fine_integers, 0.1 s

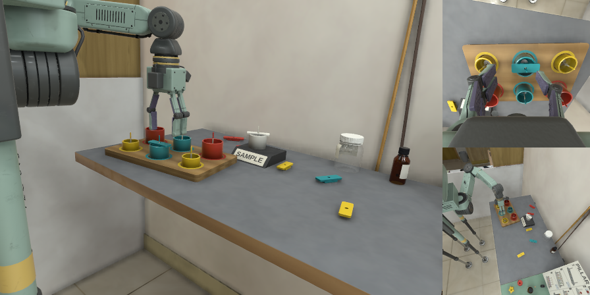R 523 -10 102, 0 0 -100, -1 100 0, 77. Base. Camera -43 -545 273, 81 52 -27, 55 -83 6
52330,-1020,10196,-223,31406,0,7665,0,0,0

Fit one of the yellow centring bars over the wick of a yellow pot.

52643,-5870,10996,1558,31368,0,7665,-5,7,-1
